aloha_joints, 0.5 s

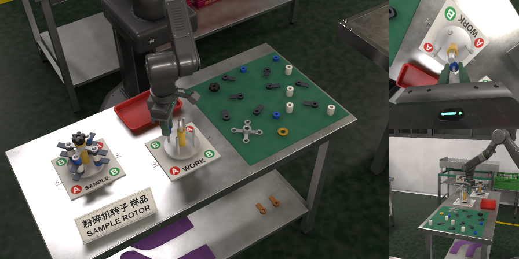R joints 19 56 69 0 55 117, 599 -254 802, -1 1 -100, 69 -72 -1, 20. Torso joints 413. Base. Camera 1450 -664 1802, -59 35 -73, 54 84 -3
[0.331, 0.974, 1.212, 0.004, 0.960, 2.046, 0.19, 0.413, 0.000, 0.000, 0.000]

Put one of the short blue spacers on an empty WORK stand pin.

[0.332, 1.043, 1.218, 0.004, 0.884, 2.046, 0.13, 0.413, 0.000, 0.000, 0.000]
